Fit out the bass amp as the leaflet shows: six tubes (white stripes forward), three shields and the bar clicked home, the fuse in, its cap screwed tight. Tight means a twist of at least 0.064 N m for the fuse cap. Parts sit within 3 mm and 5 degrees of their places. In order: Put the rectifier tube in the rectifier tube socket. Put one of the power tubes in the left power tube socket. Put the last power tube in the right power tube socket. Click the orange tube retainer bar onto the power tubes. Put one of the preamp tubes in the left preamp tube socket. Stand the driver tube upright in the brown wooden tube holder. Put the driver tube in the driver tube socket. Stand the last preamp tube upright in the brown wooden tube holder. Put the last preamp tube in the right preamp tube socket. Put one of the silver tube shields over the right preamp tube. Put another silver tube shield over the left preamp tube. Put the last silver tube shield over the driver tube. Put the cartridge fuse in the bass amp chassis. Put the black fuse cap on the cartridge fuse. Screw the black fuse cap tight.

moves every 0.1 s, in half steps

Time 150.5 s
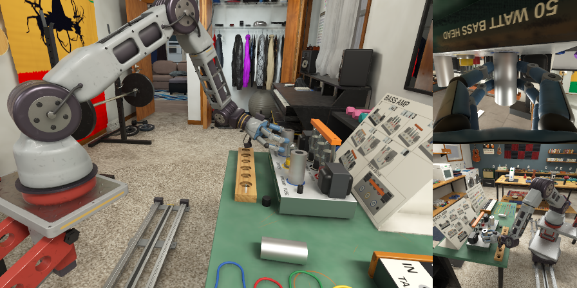C520 R560572458582531451551500586034t518476646i518526646m482525646r482476645e470474452

R503516497500500500500t500523491r500532487
R503518497
hold
R502518499t500524490i500466485r500533485
hold
R502516499
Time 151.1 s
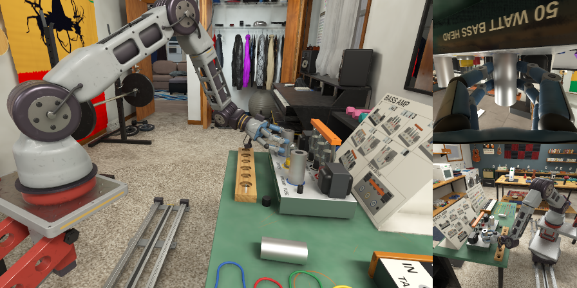C520 R560572457582530451552500586034t518476646i518526646m482525646r482476645e470475452

R502512499
R500506500
R500504500
R500502500t500518493i500474490m500473490r500526490
Rt500506498i500491498m500490498r500509498
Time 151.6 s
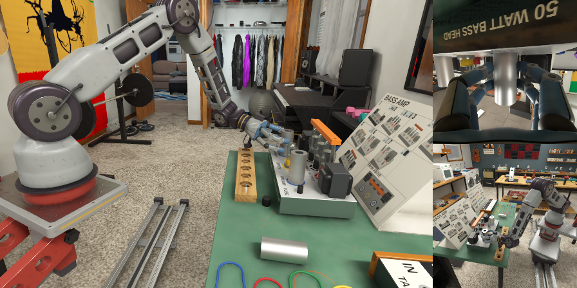C520 R560572458582531451551500586035t518475646i518527646m482526646r482475646e470474452

Rt500499500i500500501m500500501r500500501
Ri500501500m500501500r500499500
hold
Rt500500499i500500499m500501499r500500499
Rt500498500i500502500m500502500r500498500
Rt500493500i500506500m500506500r500494500
R500500500i500507500
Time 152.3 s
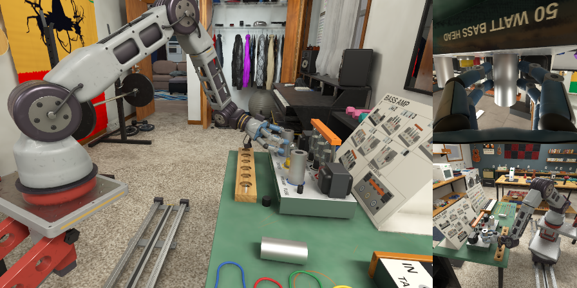C520 R560572457582531451551500586046t518469646i518531646m482531646r482470646e470474452

Ri500504500
Rt500499501i500501501r500498501
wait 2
R487482506
R475462513t500499500i500501500m500501501r500499500
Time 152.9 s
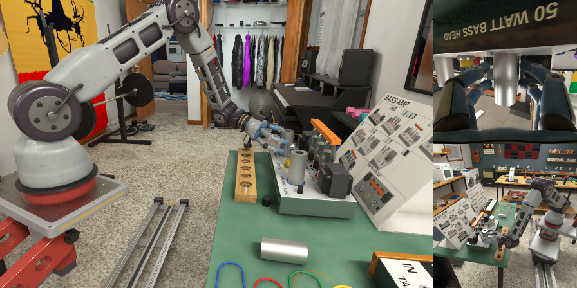C520 R559571458582531451551500586051t518467647i518534647m482533646r482467647e469474452

R462440511502500506500
R454434503503498514500m500501500
R449428482506498523500
R450434460507498532500
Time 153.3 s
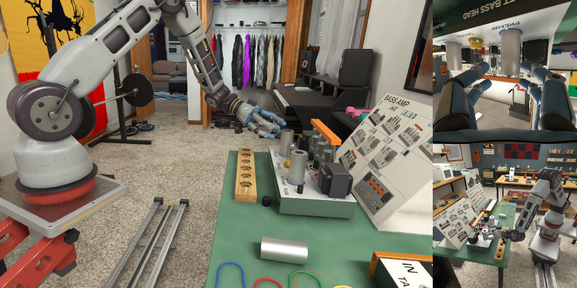C520 R550559458579539453550503587052t518466647i518535647m482534647r482466647e460460447

R460442438509498537500
R471454428509496539500
R481466414509498539500
R488474405509498539500
